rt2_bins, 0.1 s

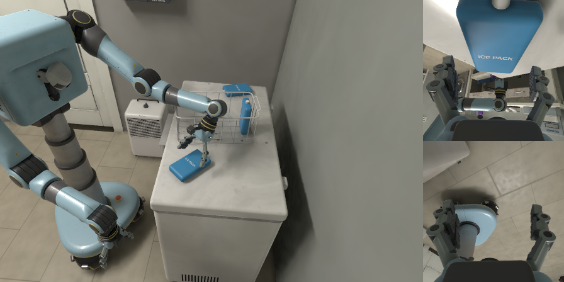R 514 -242 712, -1 0 -100, 0 -100 0, 104. L 601 146 907, -21 -49 -84, 94 -34 -4, 104. Camera 974 -475 1682, -30 66 -68, 89 46 5

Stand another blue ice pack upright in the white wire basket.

0 128 128 128 128 128 128 0 128 128 128 128 128 128 0
